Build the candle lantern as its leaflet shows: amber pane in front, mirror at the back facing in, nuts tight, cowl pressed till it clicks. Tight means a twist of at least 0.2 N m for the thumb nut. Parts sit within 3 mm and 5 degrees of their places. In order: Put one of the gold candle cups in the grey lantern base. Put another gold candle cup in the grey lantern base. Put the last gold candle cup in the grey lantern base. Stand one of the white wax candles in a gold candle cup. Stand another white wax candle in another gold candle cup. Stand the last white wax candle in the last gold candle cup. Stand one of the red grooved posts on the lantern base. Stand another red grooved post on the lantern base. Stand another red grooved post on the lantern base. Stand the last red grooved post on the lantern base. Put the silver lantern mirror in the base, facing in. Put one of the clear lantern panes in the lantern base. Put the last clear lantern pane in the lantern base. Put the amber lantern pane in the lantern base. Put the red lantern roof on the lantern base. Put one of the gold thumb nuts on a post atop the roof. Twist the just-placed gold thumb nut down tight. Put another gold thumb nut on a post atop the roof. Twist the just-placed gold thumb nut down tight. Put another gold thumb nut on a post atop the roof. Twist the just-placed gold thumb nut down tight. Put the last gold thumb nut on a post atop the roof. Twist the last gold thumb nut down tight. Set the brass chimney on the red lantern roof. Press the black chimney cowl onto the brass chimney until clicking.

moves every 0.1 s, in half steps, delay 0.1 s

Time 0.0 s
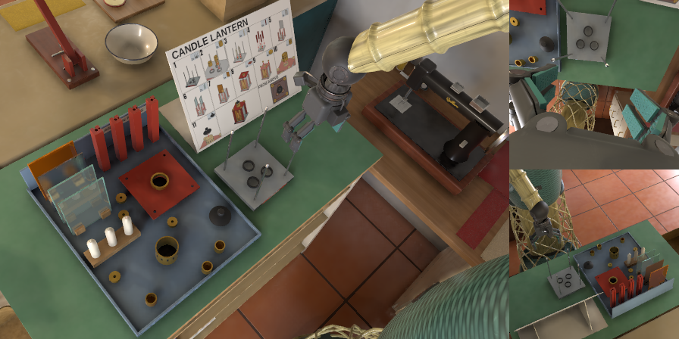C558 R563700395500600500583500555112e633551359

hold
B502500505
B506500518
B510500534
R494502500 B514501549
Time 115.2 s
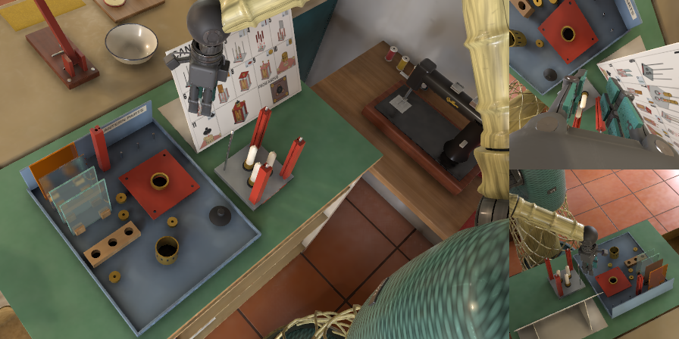C558 R498706415501600500512500599036e603592429

R405502476500458502500e423538487
R405500476501458502500e424538483
R403500476501458502500e423540479
R405502476500458500500e421544476
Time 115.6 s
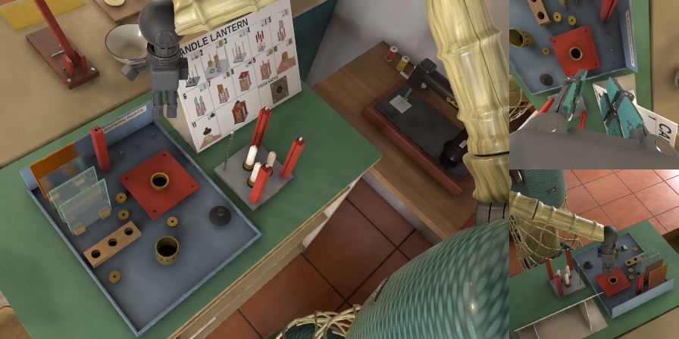C558 R477706410501600500479500598036e586600426

R403502476500458502503e422544472
R403502476501460502500e425544469
R405502476501460502500
R418510480501464502500
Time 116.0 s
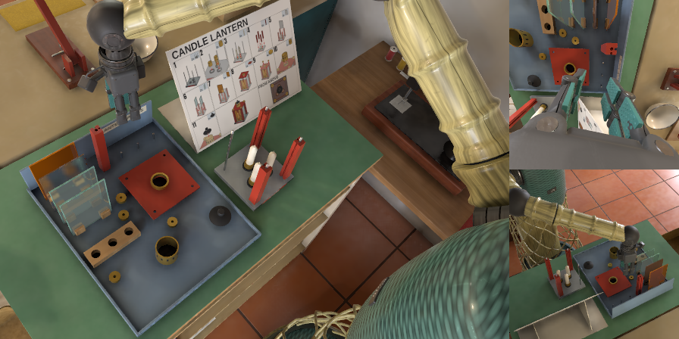C558 R456706404501600500450501586039e568610419

R437524487501472502500
R463530493501484502500
R486526499501494502500
R500516500
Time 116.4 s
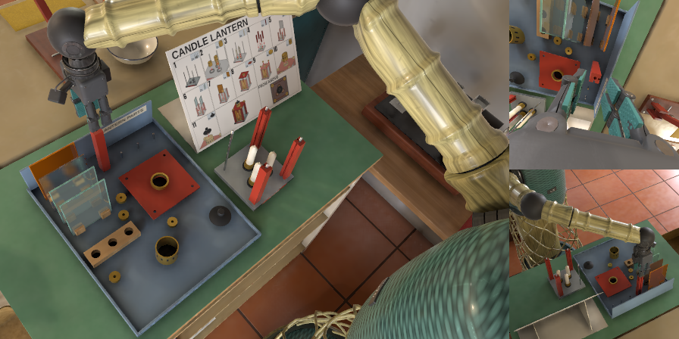C558 R441711401501600500432501573039e556620413

R502504500500500500500
hold
hold
hold
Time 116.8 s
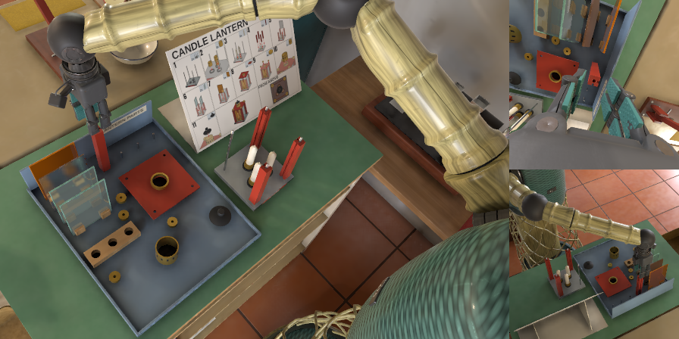C558 R441713401501600500432501573039e556620413

R502500500
hold
hold
R500504500
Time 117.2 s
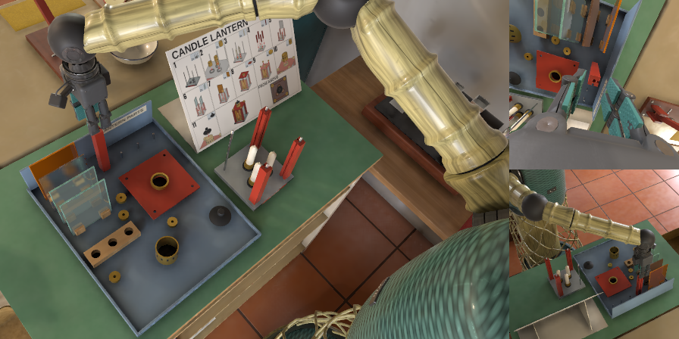C558 R441713401501600500432501573039e556620413

R502522500e499514506
R502542500502500500500e498522508
R502554500
R500554500
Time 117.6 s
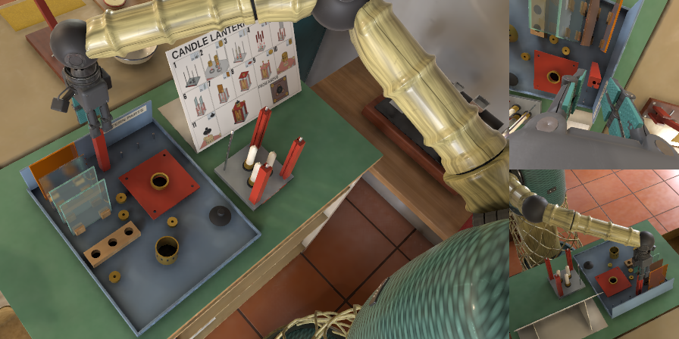C558 R442717401501600500432500573039e555623414

R500548498
R500544498500500502500
R500532500
R500518502
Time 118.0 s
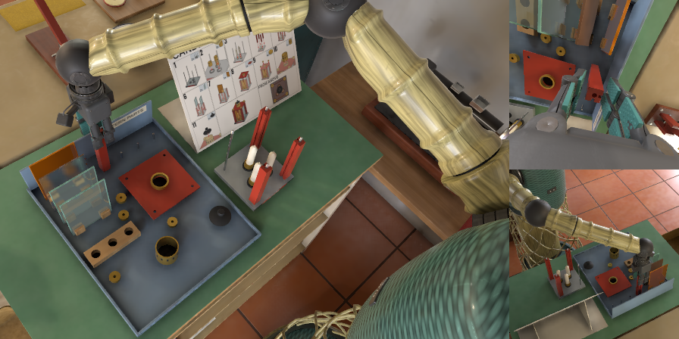C558 R442730401500600500432500573039e553628414

R500506500
hold
R500500498500500500474
R500500500
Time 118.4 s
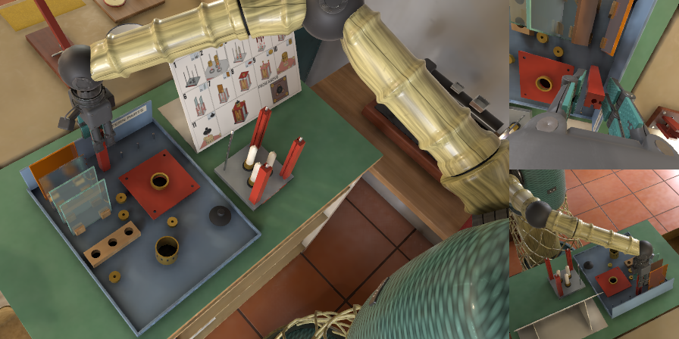C558 R442731401500600500432500573039e553629414

hold
hold
R500496498
R500478498e506492501
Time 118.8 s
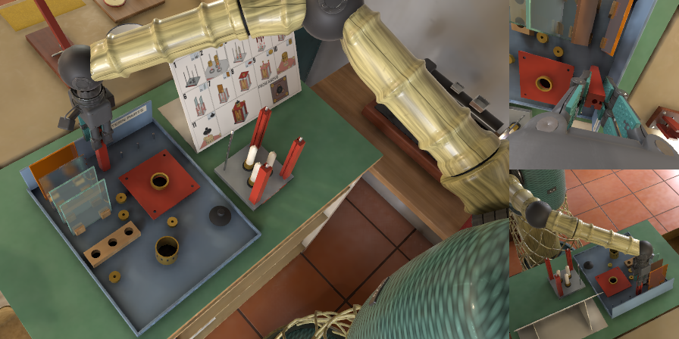C558 R442731401500600500432500573022e553629414

R500458500e510484502
R502450500e510478500
R500456498e507478498
R500474498e502488499
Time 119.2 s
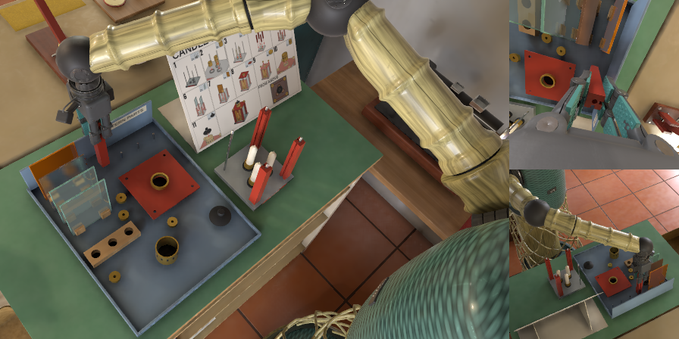C558 R442724401500600500432500573022e555626414

hold
hold
hold
R504470499500502500500
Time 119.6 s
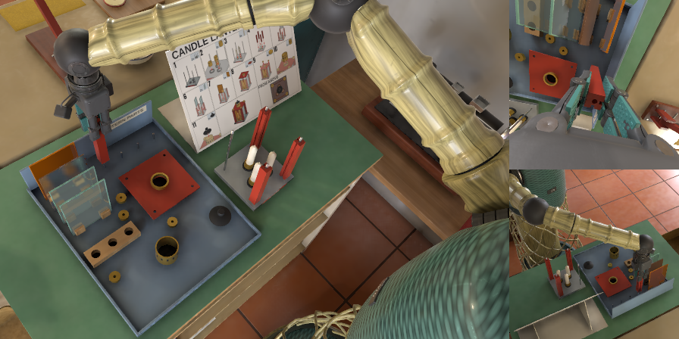C558 R442721401500600500432500573022e555624414

R513440499500508500500
R535422498502520500500
R562422499500532500500e558430516
R581432504498544500500e574430525
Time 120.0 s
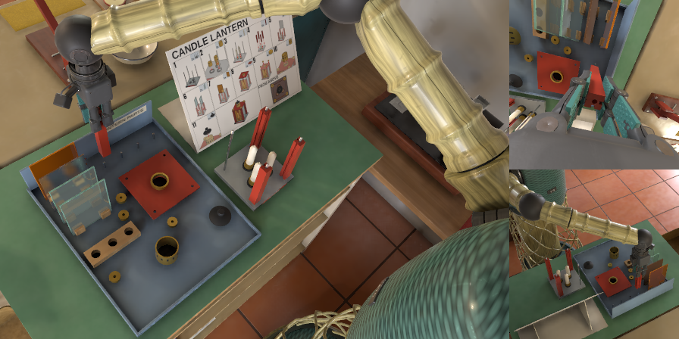C558 R445711401500600501438499578022e559616415

R594446505498552500500e581430524
R598454504499554498500e582430518
R598454502499554498500e582430510
R598454502500556498500e583432506
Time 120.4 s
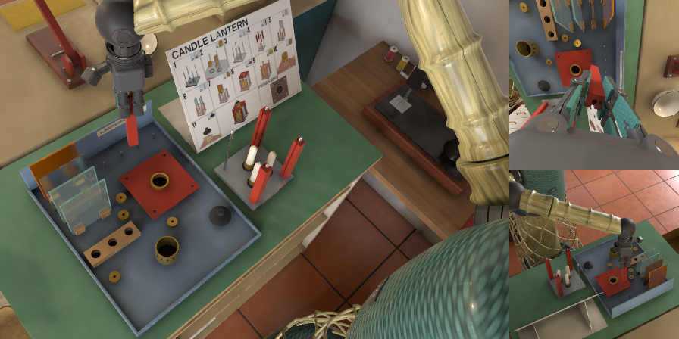C558 R467697402500600501475499597022e582596420

R598454502500556498500
R598454504499554498500
R598456504499554498500
R598454504499556498500e591444490
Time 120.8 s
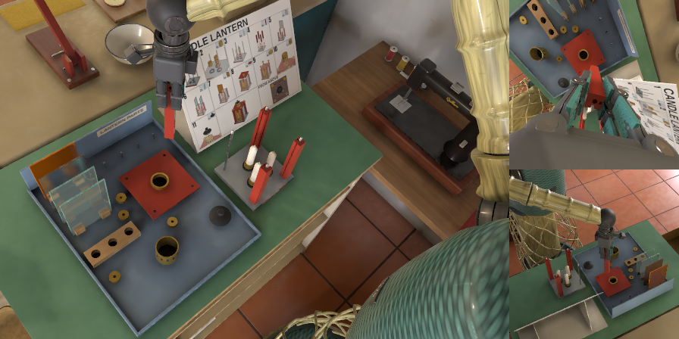C558 R489687404500600501517499599022e601581420

R600454504500556498500e594448488
R598454504500554498500
R594460503500554498500
R576482500499544498500
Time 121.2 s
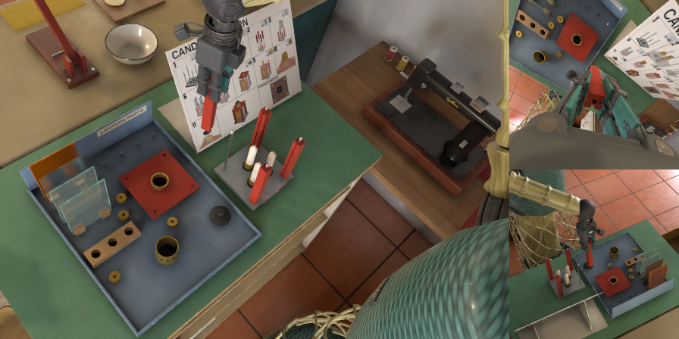C558 R510678405500600501556499583022e622569416

R553506501500530498500
R526518502500516498500e517496498
R506516500
hold
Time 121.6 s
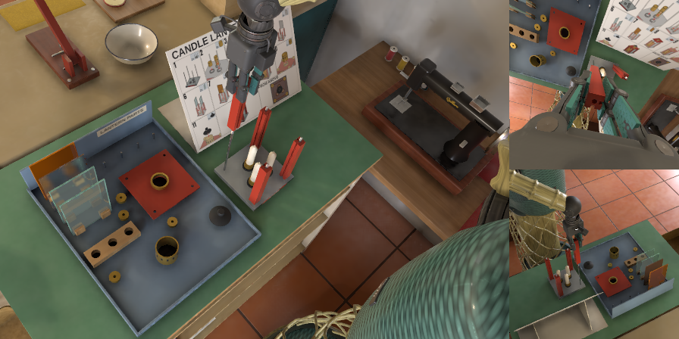C558 R520678405501600501570499571022e627567415

R500500498
hold
hold
hold
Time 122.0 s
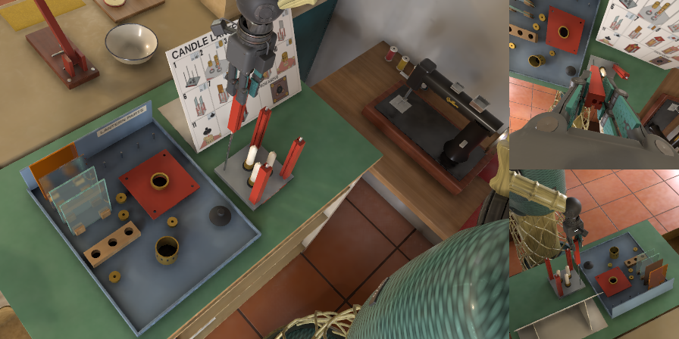C558 R521679405501600501570498571022e627568415

hold
hold
hold
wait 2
R500504500
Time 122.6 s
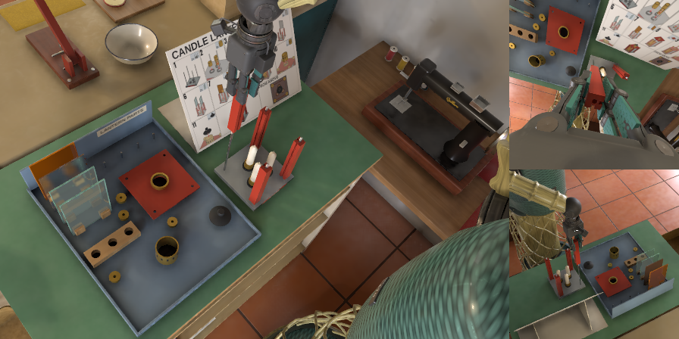C558 R520679405501600501570498571022e627568415

R500508502500500502500
R500510502
R500508500
R500508498
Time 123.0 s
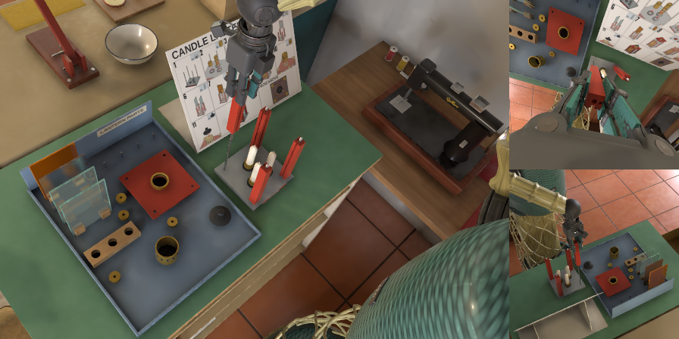C558 R520681406501600500570499571022e627568416

R500510498
R500510498
R500508500
R500504500
